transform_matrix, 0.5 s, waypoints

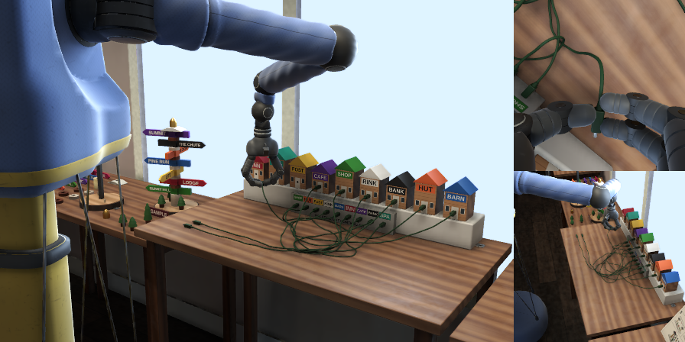R 783 -338 117, 3 2 -100, -37 93 1, 4, tips 0 -15 159, 15 10 159, -15 12 160. Base. Camera -1039 -843 649, 93 27 -25, 28 -96 0
matrix: -0.930 -0.366 0.028 0.783 -0.366 0.931 0.020 -0.338 -0.034 0.008 -0.999 0.117; gripper: 0.004; thumb: 0.000 -0.015 0.159; index: 0.015 0.010 0.159; middle: -0.015 0.012 0.160
base: 0.000 0.000 0.000

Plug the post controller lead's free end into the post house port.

matrix: -0.973 0.231 0.019 0.810 0.232 0.973 0.006 -0.409 -0.017 0.010 -1.000 0.112; gripper: 0.000; thumb: 0.000 0.001 0.148; index: 0.015 -0.001 0.152; middle: -0.015 -0.003 0.152
